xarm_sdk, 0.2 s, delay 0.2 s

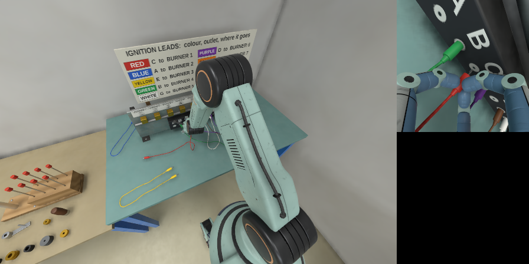R 604 22 887, 70 -6 -71, 32 -87 38, 7, tips 0 -13 133, 7 4 130, -11 8 134. Base. Camera 40 181 1547, 57 -24 -78, -38 -92 0
arm.set_servo_cartesian([603.8, 22.4, 887.1, 151.5, -36.1, 37.8])
arm.set_gripper_position(43)
arm.move_thumb(0.0, -13.2, 133.3)
arm.move_index(6.5, 3.8, 129.8)
arm.move_middle(-11.1, 8.4, 133.8)
base.move(0.0, 0.0, 0.0)

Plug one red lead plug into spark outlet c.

arm.set_servo_cartesian([612.9, 21.7, 887.3, 151.5, -36.2, 37.8])
arm.set_gripper_position(0)
arm.move_thumb(0.0, -7.4, 129.6)
arm.move_index(3.0, 2.1, 128.1)
arm.move_middle(-3.1, 1.5, 127.5)
base.move(0.0, -0.1, 0.0)
